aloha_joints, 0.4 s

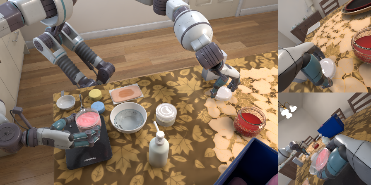R joints -45 77 62 96 -1 43 155, 601 -571 126, 22 94 -26, 97 -23 2, 77, tips 21 8 153, 29 104 155, 5 105 155. L joints 123 -6 -96 41 56 -92 102, 983 -84 47, 0 1 -100, -59 -81 -1, 85, tips 22 -4 153, 29 -110 154, 6 -110 154. Torso joints 287. Camera 1009 -897 768, -36 61 -71, 87 49 -1
[2.152, -0.099, -1.673, 0.717, 0.976, -1.606, 1.776, 0.71, 0.022, -0.004, 0.153, 0.029, -0.110, 0.154, 0.006, -0.110, 0.154, -0.790, 1.347, 1.085, 1.683, -0.015, 0.752, 2.700, 0.64, 0.021, 0.008, 0.153, 0.029, 0.104, 0.155, 0.005, 0.105, 0.155, 0.287]

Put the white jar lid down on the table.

[2.152, -0.098, -1.673, 0.718, 0.976, -1.607, 1.776, 0.57, 0.022, -0.019, 0.153, 0.029, -0.099, 0.155, 0.006, -0.105, 0.154, -0.757, 1.368, 0.941, 1.604, 0.090, 0.816, 2.546, 0.52, 0.024, 0.050, 0.147, 0.029, 0.078, 0.151, 0.006, 0.089, 0.152, 0.287]
